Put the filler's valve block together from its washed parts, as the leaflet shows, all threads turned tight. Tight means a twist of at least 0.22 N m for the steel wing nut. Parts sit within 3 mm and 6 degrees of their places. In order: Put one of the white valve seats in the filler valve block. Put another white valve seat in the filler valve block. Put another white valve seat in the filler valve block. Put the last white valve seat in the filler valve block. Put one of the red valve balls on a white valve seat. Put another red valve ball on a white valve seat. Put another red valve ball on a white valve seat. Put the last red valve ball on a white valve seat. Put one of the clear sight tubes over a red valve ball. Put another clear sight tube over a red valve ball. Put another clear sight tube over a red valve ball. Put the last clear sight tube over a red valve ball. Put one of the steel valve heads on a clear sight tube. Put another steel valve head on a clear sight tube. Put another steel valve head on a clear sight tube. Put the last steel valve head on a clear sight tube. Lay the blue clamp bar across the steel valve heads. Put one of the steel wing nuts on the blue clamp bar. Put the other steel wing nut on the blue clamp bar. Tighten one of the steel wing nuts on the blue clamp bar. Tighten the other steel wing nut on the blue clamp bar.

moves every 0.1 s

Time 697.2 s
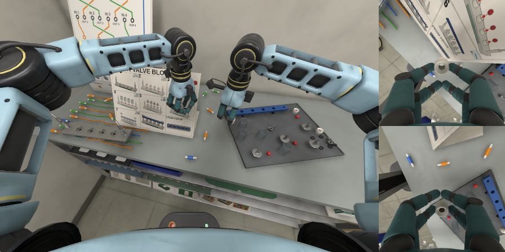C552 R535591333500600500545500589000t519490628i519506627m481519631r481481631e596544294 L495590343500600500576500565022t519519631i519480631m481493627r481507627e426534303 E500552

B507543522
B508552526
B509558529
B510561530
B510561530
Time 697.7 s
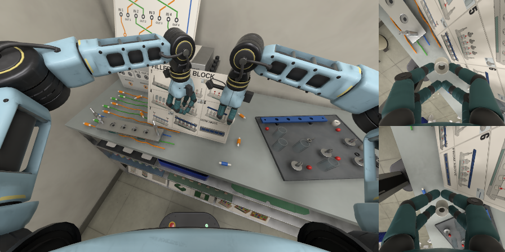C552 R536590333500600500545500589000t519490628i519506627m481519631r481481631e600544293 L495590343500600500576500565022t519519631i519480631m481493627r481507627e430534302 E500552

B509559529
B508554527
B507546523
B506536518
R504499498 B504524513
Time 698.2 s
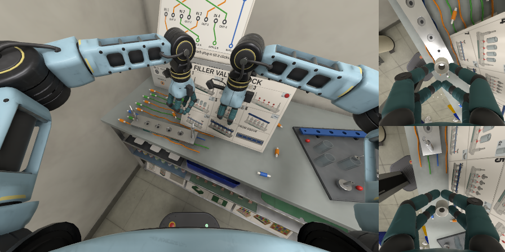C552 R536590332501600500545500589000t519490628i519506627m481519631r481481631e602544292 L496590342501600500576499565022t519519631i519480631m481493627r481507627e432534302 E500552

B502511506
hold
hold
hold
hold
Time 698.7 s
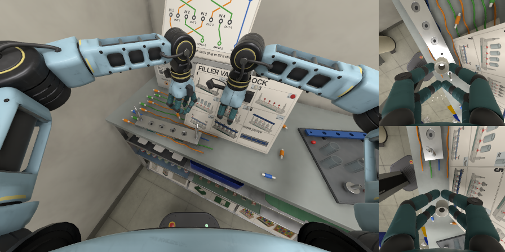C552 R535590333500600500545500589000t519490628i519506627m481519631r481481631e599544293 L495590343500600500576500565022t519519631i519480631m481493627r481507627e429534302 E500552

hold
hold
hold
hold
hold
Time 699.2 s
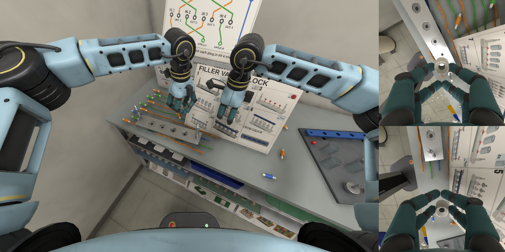C552 R535590333500600500545500589000t519490628i519506627m481519631r481481631e600544293 L495590343500600500576500565022t519519631i519480631m481493627r481507627e430534302 E500552

hold
R487499502 L487500502
R474500506500501500500 L475500506
R458500510500502500500 L459500511
R447500512500502500500 L449500515500501500500
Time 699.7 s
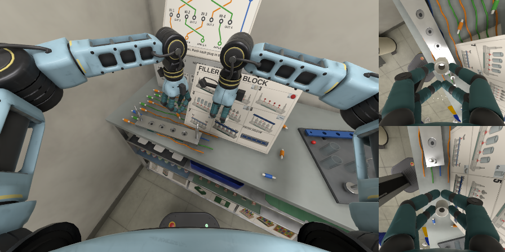C552 R528590335500600500546500589000t519490628i519506627m481519631r481481631e593544297 L488590345500600500576500565022t519519631i519480631m481493627r481507627e424534301 E500552

R439499514501503500500 L442500517
R437499514 L440499517
R441500513501503501500 L443499515
R447500512 L449499514501501501500
R459500509501502501500 L461500511
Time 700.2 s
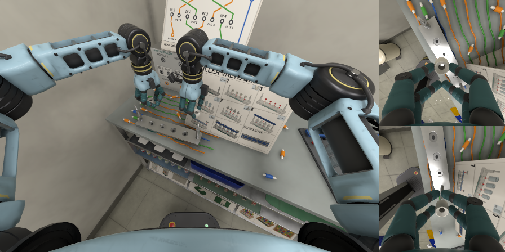C552 R502591341501600499550501587000t519490628i519506627m481519631r481481631e569543305 L463590353501600500577499564022t519519631i519480631m481493627r481507627e411536296 E500552

R471499507 L473500508
R484499503502501501500 L486499503
R494499501 L495499500
hold
hold
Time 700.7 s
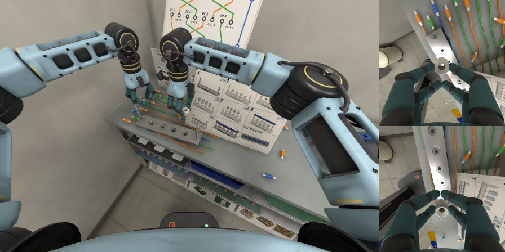C552 R494591344500600500551500586000t519490628i519506627m481519631r481481631e560543305 L455591355500600500577500563022t519519631i519480631m481493627r481507627e408537294 E500552

L501499499
hold
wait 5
R502499499 L502499499
hold
hold
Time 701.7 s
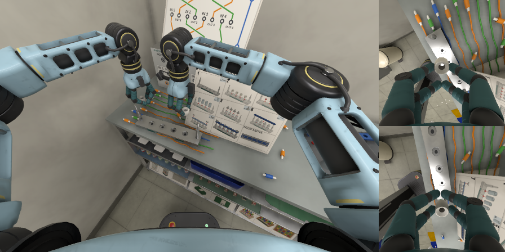C552 R494590344500600500551500586000t519490628i519506627m481519631r481481631e560543305 L455591355500600500577500563022t519519631i519480631m481493627r481507627e408537294 E500552

hold
R500511499 L502511498
R498524500499501499500 L502524498499500500500
R497539502 L502538499e502513504
R497547502500500500500 L502546500e502516504
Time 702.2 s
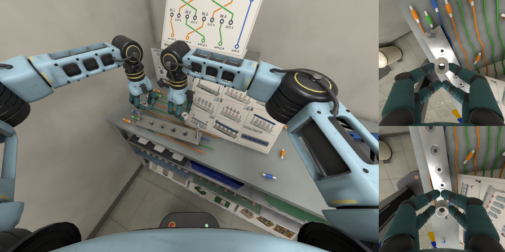C552 R493600344501600499551500586000t519490628i519506627m481519631r481481631e559547306 L456600355500600499577501563022t519519631i519480631m481493627r481507627e408540295 E500552

R499552501 L502551499e502519504
R500552499 L502552498e503520504
R501547499 L501547498e504519504
R501540498 L500540498
R501531498 L500530498
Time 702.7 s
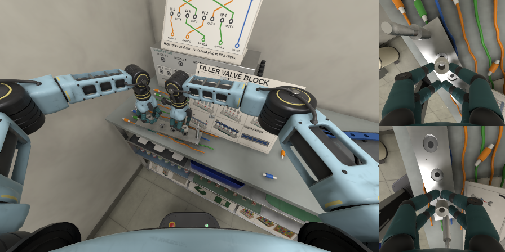C552 R492621345501600499551500586000t519490628i519506627m481519631r481481631e558557306 L456621355500600499577501563022t519519631i519480631m481493627r481507627e409547297 E500552

R501522498 L500521498
R501512499 L501512498
hold
hold
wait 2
R500501499 L500501500501500500500
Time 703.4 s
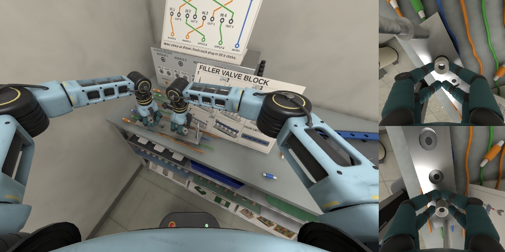C552 R492626345500600500551500586000t519490628i519506627m481519631r481481631e557559305 L456626355500600499577500563022t519519631i519480631m481493627r481507627e410550297 E500552

R500504499 L500503500
R500505499 L500505500t500492498
R500505499 L501506499
R501504499 L501505499
R501502499
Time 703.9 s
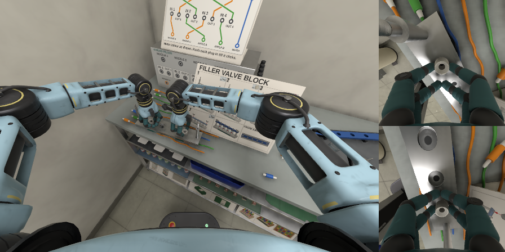C552 R492628345500600500551500586000t519490628i519506627m481519631r481481631e557561305 L456628355500600500577500563022t519519631i519481631m481493627r481507627e410551297 E500552

hold
hold
Rt500499500i500501500m500487496 Lt500494499i500511497m500501500
Rt500495501i500506502m500493498r500508498 Lt500498500i500503499m500501500r500499500
Rt500489502i500514503m500501499r500499499 Lt500501500i500499500m500499500r500501500
Rt500486503i500518504m500506500r500494500 Lt500503500i500497500m500496500r500504500
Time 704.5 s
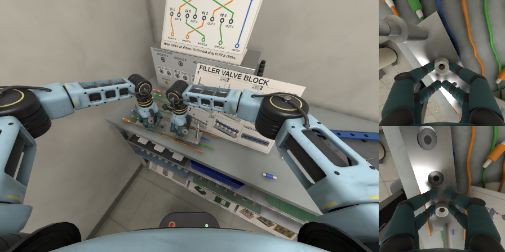C552 R492628345500600500551500586015t519482630i519514629m481521631r481480631e557561305 L456628355500600500577500563025t519520632i519479631m481492627r481508628e410551298 E500552

Rt500489502i500515503m500506500r500493500 Lt500505500i500495500m500493501r500507501
Rm500506501 Lt500508499i500492499m500487502r500514502
Rm500503500 Li500495500m500487503r500513503
Rm500501500r500499500 Lt500503500i500498500m500489503r500511503
Lt500499500i500501500m500493502r500507502
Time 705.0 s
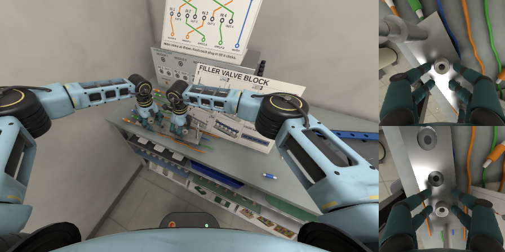C552 R492628345500600500551500586035t519474631i519525631m481526631r481474631e557561305 L456628355500600500577500563039t519528631i519473631m481478630r481523631e410551298 E500552

Lm500496501
Lm500497500
Lm500498500
Lr500501500
hold
R501498499 L501498499
R501494499501500501500 L501494499
R501487499 L501489499
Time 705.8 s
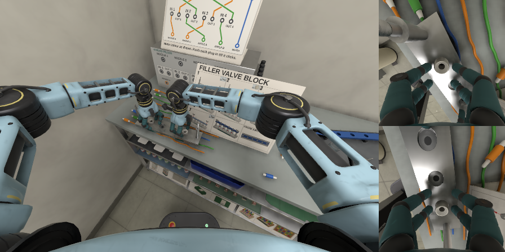C552 R492628345500600500551500586035t519474631i519525631m481526631r481474631e557560305 L456628355500600500577500563036t519526631i519474631m481474631r481526631e410551297 E500552

R501480498 L501482499
R501471498 L501474498
R501455498 L500459498
R501439499 L500445499
R502432498 L499435498
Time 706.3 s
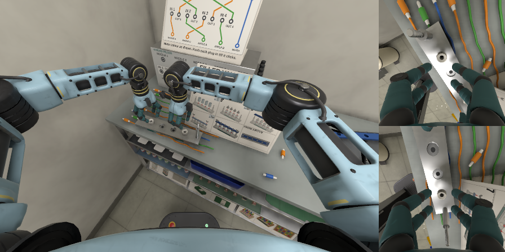C552 R492608345499600501551500586035t519474631i519526631m481526631r481474631e559553306 L456610355500600501577499563036t519526631i519474631m481474631r481526631e408545296 E500552

R501434496 L495434495500497500500
R501448492 L481446485499488500500
R501463490 L464461475499475500500
R501481492 L450478466499462500500e460491465
L443489462499452500500
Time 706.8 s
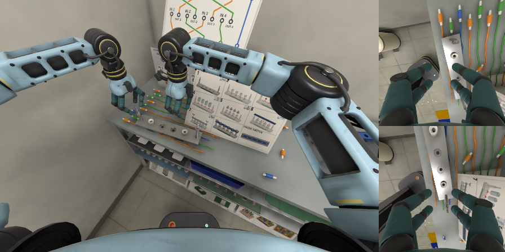C552 R492590342499600501551500586035t519474631i519526631m481526631r481474631e560543305 L442591346501600501552499586036t519526631i519474631m481474631r481526631e397537287 E500552

R500498498 L442495461499447500500
L443497461498446500500
L447497464498445500500
L452498467498447501500
L462499473498453501500
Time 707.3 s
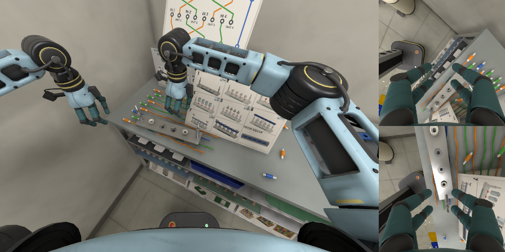C552 R492590342500600500551500586035t519474631i519526631m481526631r481474631e560543306 L418590331501600501471499596036t519526631i519474631m481474631r481526631e381542265 E500552

L473499480499463501500
L486499489499478500500
hold
hold
hold
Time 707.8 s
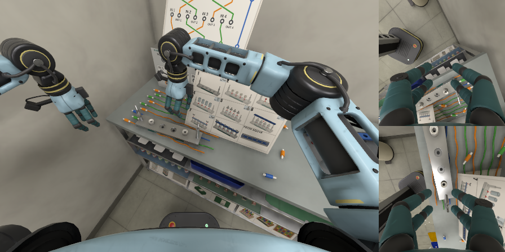C552 R493590342500600500551500586035t519474631i519526631m481526631r481474631e560543306 L413590327501600500447500585036t519526631i519474631m481474631r481526631e378544259 E500552

hold
B500499499
B499494494
L501499499 B498485484
B497474474
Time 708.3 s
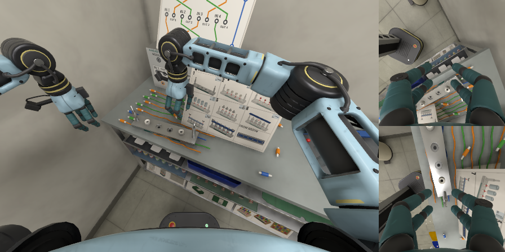C552 R494590342500600501551499586035t519474631i519526631m481526631r481474631e560543306 L414591327501600500447500585036t519526631i519474631m481474631r481526631e379544258 E500552

B495465464
B494456455
B492449447
B491443441
R501499497 B490439436
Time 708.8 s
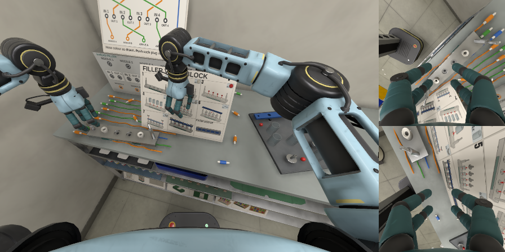C552 R493590342500600500551500586035t519474631i519526631m481526631r481474631e556543307 L413590327501600500447500585036t519526631i519474631m481474631r481526631e375544256 E500552

B489436433
B488434431
B489434431
B489436434
B490440438
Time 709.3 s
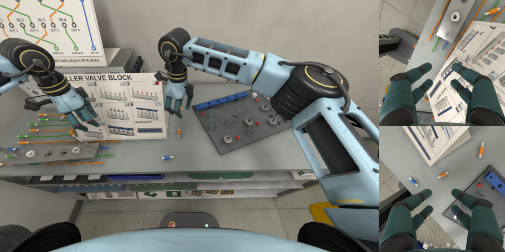C552 R492590342499600500551500586035t519474631i519526631m481526631r481474631e554543307 L412590327500600500447500585036t519526631i519474631m481474631r481526631e373544256 E500552

B491445443
B492452449
B494459457
B496468466
B497477477
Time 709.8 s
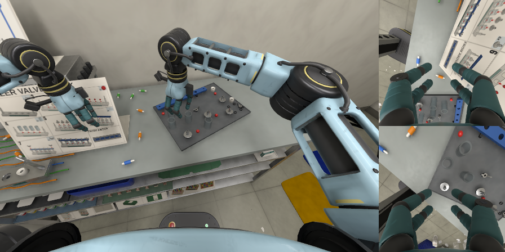C552 R492590342499600500551500586035t519474631i519526631m481526631r481474631e557543306 L412590327500600500447500585036t519526631i519474631m481474631r481526631e375544258 E500552

B498487487
B501495494
B506494491
B512486481
B518477470
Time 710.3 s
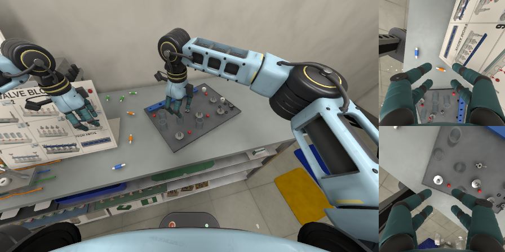C552 R493590343500600501551499586035t519474631i519526631m481526631r481474631e560543307 L413591328501600500447500585036t519526631i519474631m481474631r481526631e379544258 E500552

B523469460
B528462451
B532457443
B536452437
B538449433
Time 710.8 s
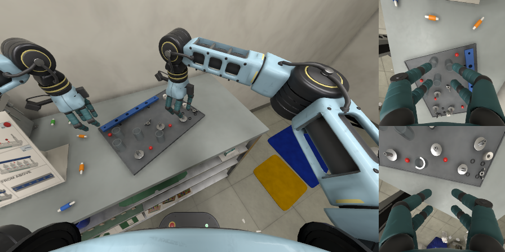C552 R493590342500600501551500586035t519474631i519526631m481526631r481474631e557543305 L413590327501600500447500585036t519526631i519474631m481474631r481526631e376544254 E500552

B538447431
B538446430
B539447431
B537449434
B534453439
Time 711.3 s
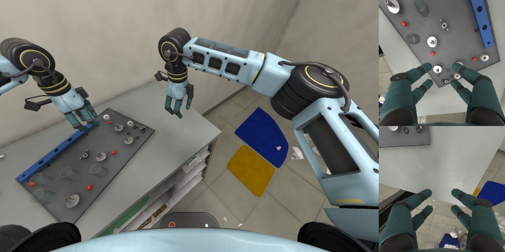C552 R493590342499600500551500586035t519474631i519526631m481526631r481474631e556543304 L412590327500600500447500585036t519526631i519474631m481474631r481526631e374544253 E500552

B531458445
B527464452
B522471461
B517478472
B511487482
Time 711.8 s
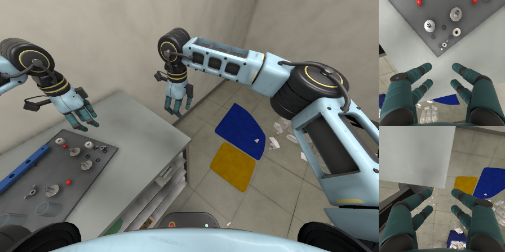C552 R492590342499600500551500586035t519474631i519526631m481526631r481474631e558543304 L412590327500600500447500585036t519526631i519474631m481474631r481526631e376544256 E500552

B504495493
hold
hold
hold
hold
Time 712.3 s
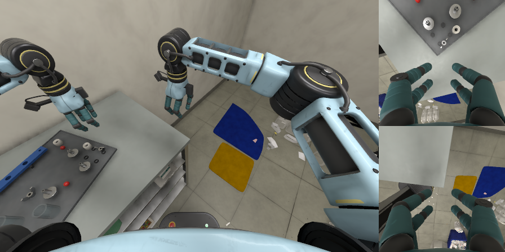C552 R493590342500600501551500586035t519474631i519526631m481526631r481474631e561543306 L412590327501600500447500585036t519526631i519474631m481474631r481526631e379544259 E500552

hold
hold
hold
hold
hold
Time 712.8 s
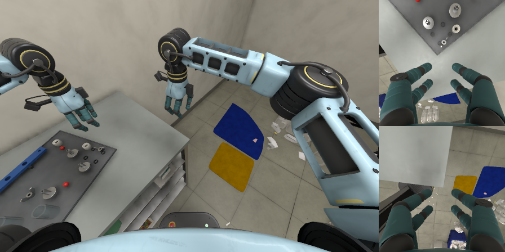C552 R493590342500600500551500586035t519474631i519526631m481526631r481474631e560543306 L412590327500600500447500585036t519526631i519474631m481474631r481526631e378544259 E500552

hold
hold
L487505500
L471511501
L453518502500501501500
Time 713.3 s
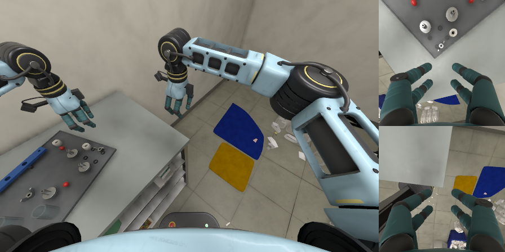C552 R492590342499600500551500586035t519474631i519526631m481526631r481474631e560543306 L406593328501600500447500585036t519526631i519474631m481474631r481526631e377545257 E500552

L442522504
L434525504500501501500
L432526504
L431527504500501501500
L431526504501501501500
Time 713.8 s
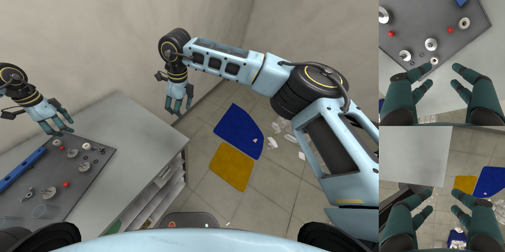C552 R493590342499600501551500586035t519474631i519526631m481526631r481474631e560543306 L376605330501600499449502586036t519526631i519474631m481474631r481526631e376549254 E500552

L433525504
L439523504501501502500
L451518503501501502500e507499518
L465513502
L480506501
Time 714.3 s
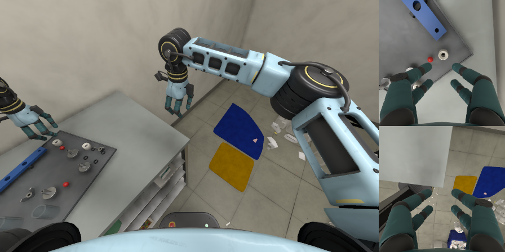C552 R493590342500600501551500586035t519474631i519526631m481526631r481474631e561543305 L353614332501600499450501586036t519526631i519474631m481474631r481526631e379550260 E500552

hold
hold
hold
hold
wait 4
L502499499500501500500
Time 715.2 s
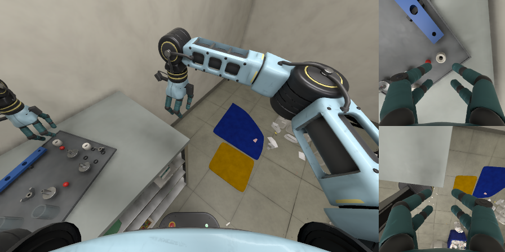C552 R493590342500600500551500586035t519474631i519526631m481526631r481474631e561543306 L351614332500600500450500586036t519526631i519474631m481474631r481526631e379550261 E500552

L502499498
hold
hold
L502498499
hold
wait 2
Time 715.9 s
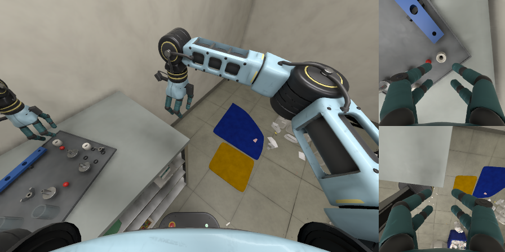C552 R493590342500600500551500586035t519474631i519526631m481526631r481474631e561543306 L351614332500600500451500587036t519526631i519474631m481474631r481526631e379550261 E500552

hold
hold
hold
L501499498
L501499498500499500500
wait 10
L501499499501501500500
hold
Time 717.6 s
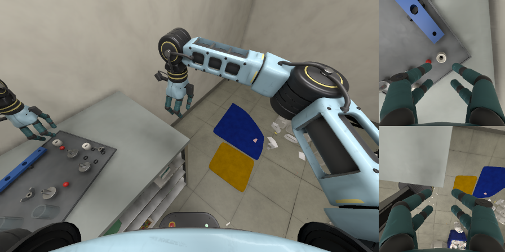C552 R493590342500600500551500586035t519474631i519526631m481526631r481474631e561543306 L351614332500600500450500587036t519526631i519474631m481474631r481526631e379550260 E500552

hold
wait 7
L502499498499499500500
hold
hold
hold
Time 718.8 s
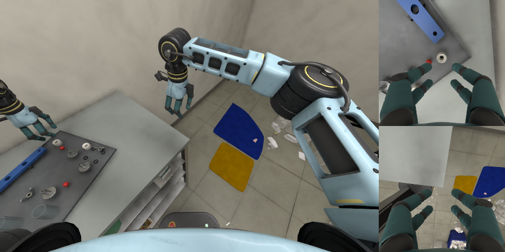C552 R493590342500600500551500586035t519474631i519526631m481526631r481474631e561543306 L352615332500600500450500586036t519526631i519474631m481474631r481526631e379550261 E500552

hold
hold
hold
hold
hold
hold
hold
L501499499
L501499499501500501500
hold
L501498499
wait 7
L501499498500501500500
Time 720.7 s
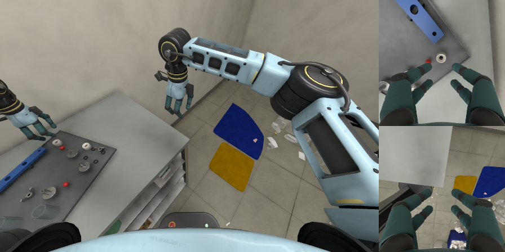C552 R493590342500600500551500586035t519474631i519526631m481526631r481474631e561543306 L351614332499600500450499586036t519526631i519474631m481474631r481526631e378550260 E500552

hold
hold
L502499499500500499500
hold
hold
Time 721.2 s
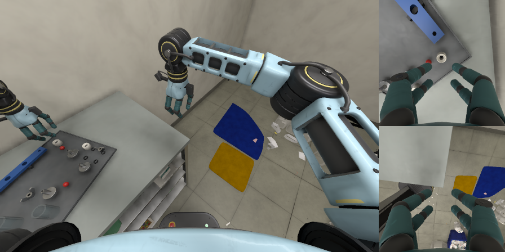C552 R493590342500600500551500586035t519474631i519526631m481526631r481474631e561543306 L352615332500600500450500587036t519526631i519474631m481474631r481526631e379550260 E500552

hold
hold
hold
hold
hold
L501499498500500501500
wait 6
L501498499
hold
hold
hold
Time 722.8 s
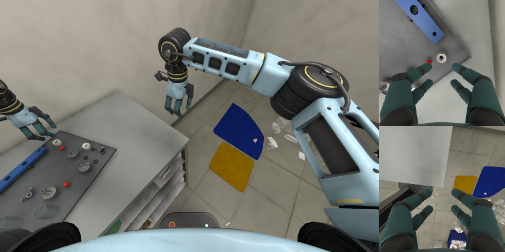C552 R493590342500600500551500586035t519474631i519526631m481526631r481474631e561543306 L351614332500600500450500587036t519526631i519474631m481474631r481526631e378550260 E500552

hold
L502499499500499500500
hold
hold
hold
L501499498
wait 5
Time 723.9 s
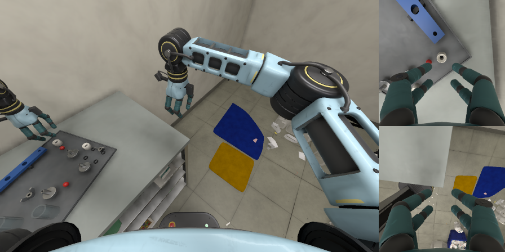C552 R493590342500600500551500586035t519474631i519526631m481526631r481474631e561543306 L352614332500600500450500586036t519526631i519474631m481474631r481526631e378550260 E500552

L502499498500505500500
L502499498500510500500
L502499498500509500500
hold
hold
